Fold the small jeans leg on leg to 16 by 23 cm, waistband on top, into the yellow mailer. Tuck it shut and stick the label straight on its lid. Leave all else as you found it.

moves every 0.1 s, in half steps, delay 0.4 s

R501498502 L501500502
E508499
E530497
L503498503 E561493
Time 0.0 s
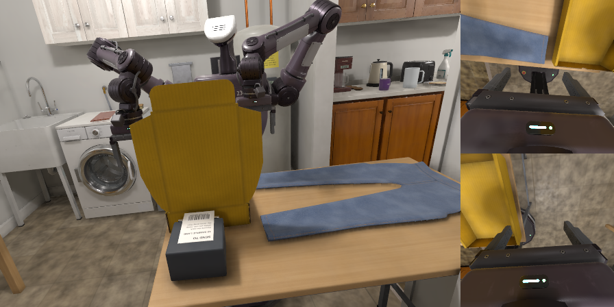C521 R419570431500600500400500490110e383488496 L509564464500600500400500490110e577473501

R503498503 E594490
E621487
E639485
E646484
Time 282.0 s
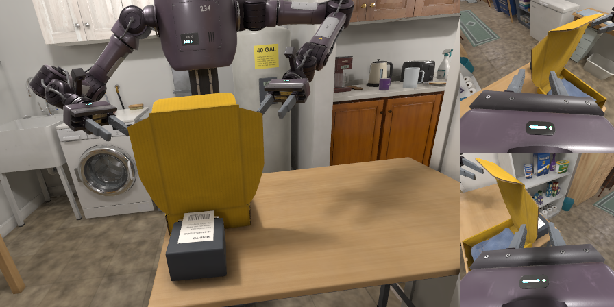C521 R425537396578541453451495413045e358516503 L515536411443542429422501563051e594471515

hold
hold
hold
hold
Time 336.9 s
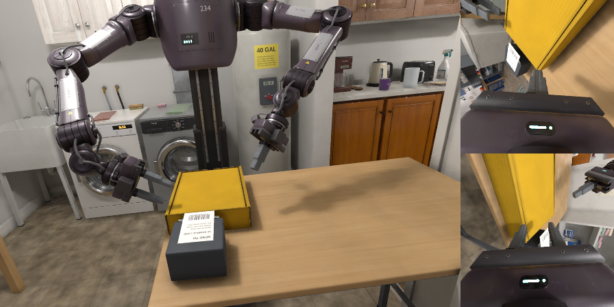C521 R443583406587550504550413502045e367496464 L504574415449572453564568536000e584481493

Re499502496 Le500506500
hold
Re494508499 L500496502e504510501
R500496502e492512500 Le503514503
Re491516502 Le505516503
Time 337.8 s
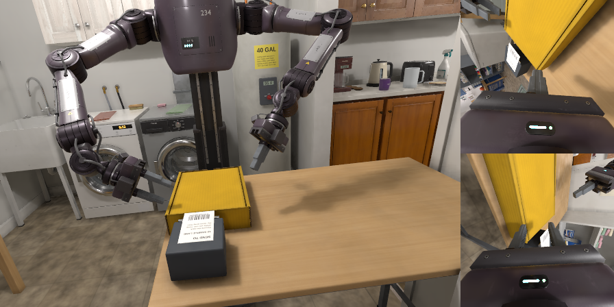C521 R443583406586550503550413502045e365497465 L504574415449572453564568536000e585484494

Re489522503 Le505522505
Re489522503 Le505524505
Re489522503 Le505524503
Re489524503 Le505526505
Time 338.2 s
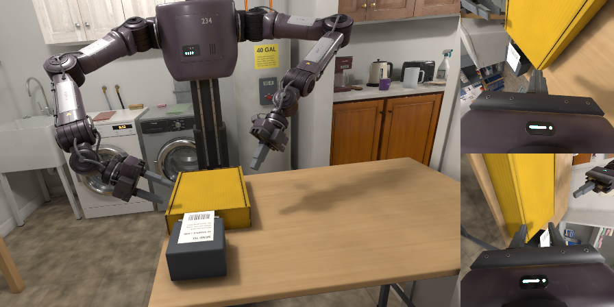C521 R443583406586550503550413502045e361500466 L504574415449572453564568536000e586487495

Re489526503 Le505528505
Re491526504 Le503530505
Re491526504 Le503528505
Re491526504 Le503528503
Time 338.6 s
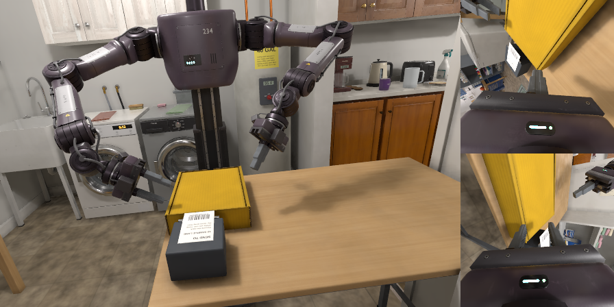C521 R443583406586550503550413502045e358505467 L504574415449572453564568536000e588492497

Re493528504 Le503530503
Re493528502 Le501530502
Re493530502 Le501530502
Re495528503 Le502528500
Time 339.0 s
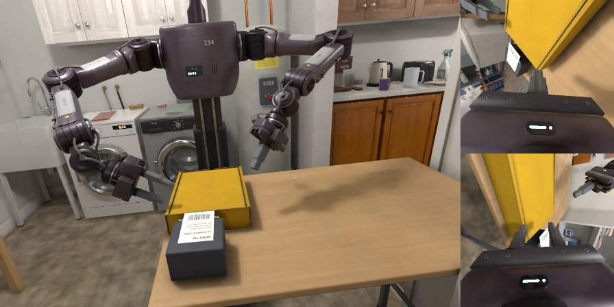C521 R443583406587550503550413502045e355510469 L504574415449572453564568536000e589499499

Re496524501 L500500502e500524500
Re498522500 Le500522500
Re500520500 Le500520500
R500500502e500516500 Le500516498
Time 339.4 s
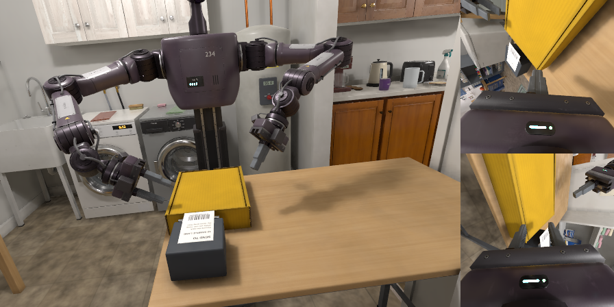C521 R443583406587550503550413502045e352516471 L504574415449572453564568536000e590505501

Re500516498 Le499514498
hold
R501500502e503510497 Le499510498
L500500502
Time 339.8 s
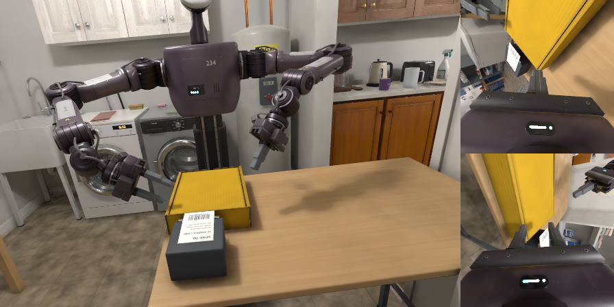C521 R443583406587550503550413502045e351521472 L504574415449572453564568536000e590510501

hold
hold
hold
R505498481501500488494
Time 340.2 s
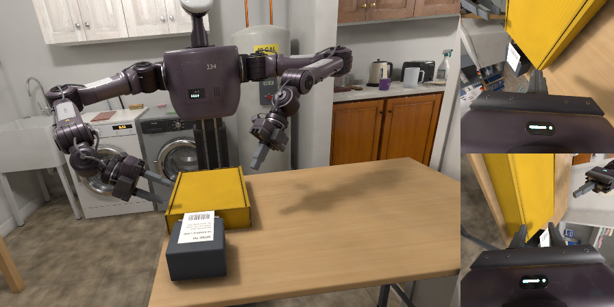C521 R443583406587550503550413502045e350523472 L504574415449572453564568535000e591512502

R511496457501500478489
R512498451500500473500
R511500455500502473484
R511502464500502473500
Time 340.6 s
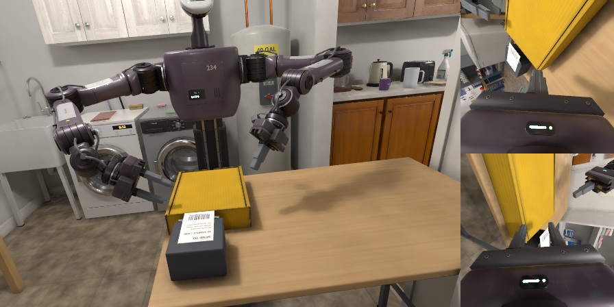C521 R443583406587550503550413502045e350524472 L504574415449572453564568536000e591513502

R512502470500500473491
R510504478501500471500
R511504482500502473500
R510510486499502479500
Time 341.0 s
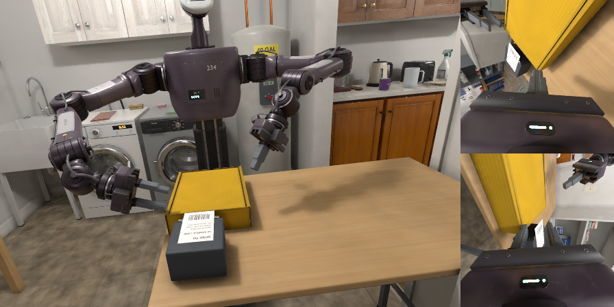C521 R445583396594533504533406501032e356529467 L504574415449572453564568536000e591513502

R510514492500500484500
R511522497501500486500
R511522499501500488500
R506514501500500492500
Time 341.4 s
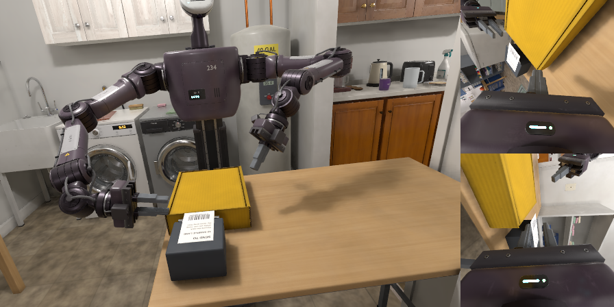C521 R448584390599513504513401500023e363538463 L504574415449572453564568536000e591513502

hold
hold
hold
hold
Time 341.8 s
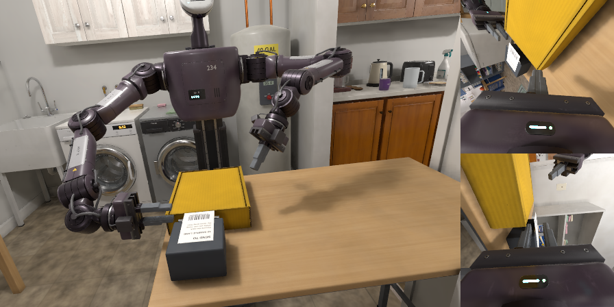C521 R450588388600502504502400499023e370544461 L504574415449572453564568536000e591513502

hold
R502498500
hold
R501496502
hold
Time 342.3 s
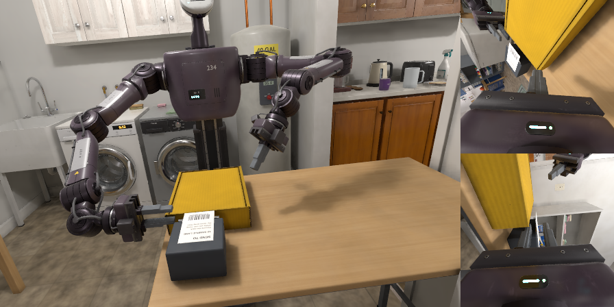C521 R450589388600500504500400500023e371545461 L504574415449572453564568536000e591513502

hold
hold
R512500503
R524500504
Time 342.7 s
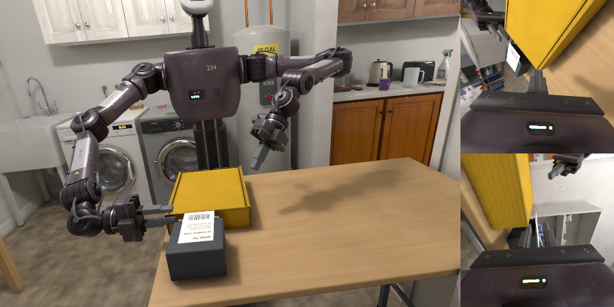C521 R450589388600500504500400500023e371545461 L504574415449572453564568536000e591513502

R528498505
R526498504
R528500505
R528498505
R526498504
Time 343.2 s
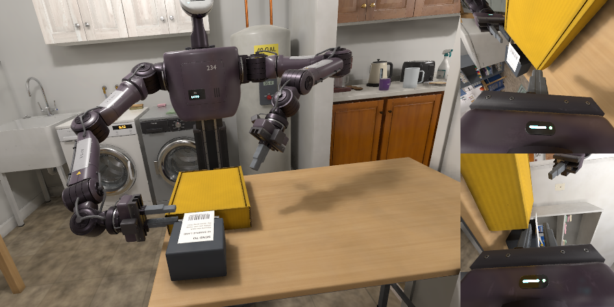C521 R453589388600500504500400500023e372546461 L504574415449572453564568536000e591513502

R524498504
R516498504
hold
hold
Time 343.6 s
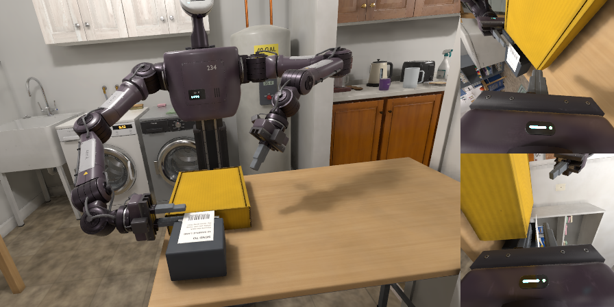C521 R459589389600500504500400500023e374547460 L504574415449572453564568536000e591513502

hold
hold
hold
R500500502
